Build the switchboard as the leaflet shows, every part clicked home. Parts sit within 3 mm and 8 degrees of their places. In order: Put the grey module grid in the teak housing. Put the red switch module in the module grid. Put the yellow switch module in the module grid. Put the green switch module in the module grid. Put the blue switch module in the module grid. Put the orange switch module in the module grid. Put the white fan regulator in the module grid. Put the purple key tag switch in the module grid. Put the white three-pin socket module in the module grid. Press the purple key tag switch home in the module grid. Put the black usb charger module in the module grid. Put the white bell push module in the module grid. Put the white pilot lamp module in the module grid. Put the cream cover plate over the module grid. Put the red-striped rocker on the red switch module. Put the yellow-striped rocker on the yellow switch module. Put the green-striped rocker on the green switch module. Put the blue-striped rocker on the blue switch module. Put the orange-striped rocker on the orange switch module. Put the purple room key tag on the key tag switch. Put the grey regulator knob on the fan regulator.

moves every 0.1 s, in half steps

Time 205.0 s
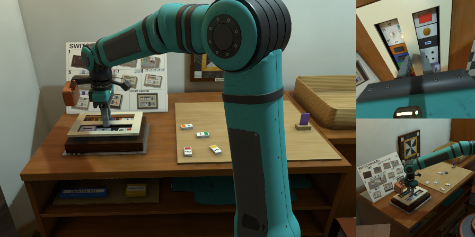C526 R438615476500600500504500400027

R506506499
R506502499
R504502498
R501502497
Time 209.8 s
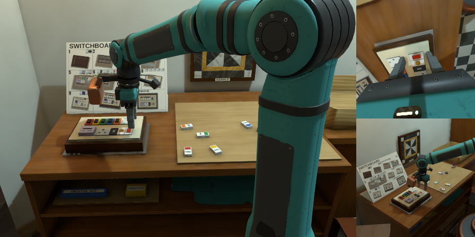C526 R464610466499600500504500400055

R623498449
R624500451
R623504449
R622510452
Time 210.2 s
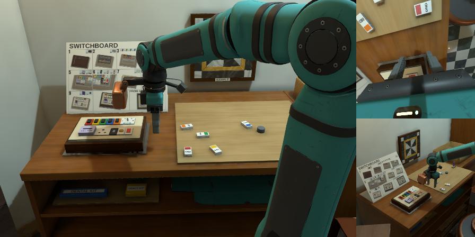C526 R485610458499600500504500400055

R617518452
R605530459
R588540466501502497500
R560544476
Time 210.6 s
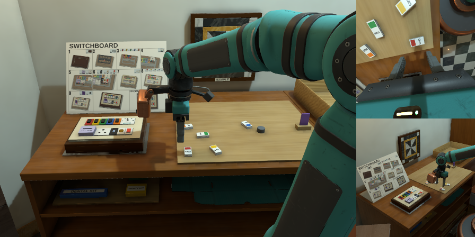C526 R503615451499600500504500400055

R535540485
R516526491
R507512496
hold
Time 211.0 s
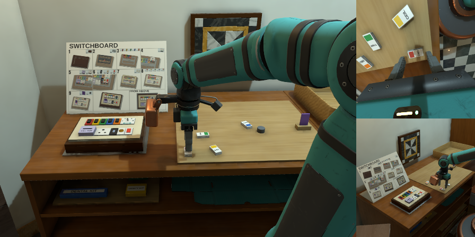C526 R507620450500600500503500400055

hold
hold
R499514498500498500500
R499530498
R499538498
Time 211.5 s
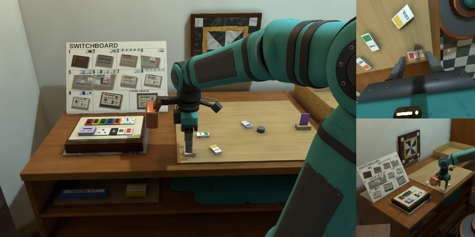C526 R507623450500600500504500400055

R500534500
R502520499
hold
R501500497
